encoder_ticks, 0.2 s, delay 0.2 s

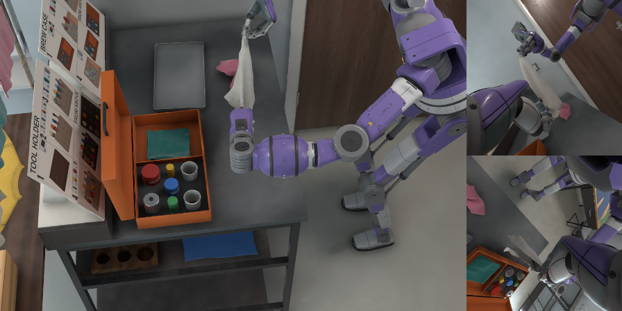R joints 97 23 -37 98 87 -100 -117, 534 -16 1177, 69 48 -53, -71 36 -60, 0, tips 15 41 125, 17 52 126, 3 47 125, -13 47 121. L joints 86 35 -56 49 134 -87 -91, 561 147 977, -5 -57 -82, 7 82 -57, 0, tips 16 -35 123, 23 -49 125, 4 -45 124, -13 -47 122. Torso joints 447. Base. Camera 720 1359 2507, -6 -58 -81, -99 12 -2
3154,2313,1629,3159,3033,914,714,0,15,41,125,17,52,126,3,47,125,-13,47,121,3031,2450,1416,2606,3574,1058,1008,0,16,-35,123,23,-49,125,4,-45,124,-13,-47,122,447,0,0,2048

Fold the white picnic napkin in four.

3153,2313,1629,3162,3031,915,714,0,18,63,115,19,36,120,4,41,122,-13,47,122,3031,2451,1416,2607,3574,1058,1009,0,18,-58,114,19,-32,117,4,-39,121,-13,-47,122,447,0,0,2048
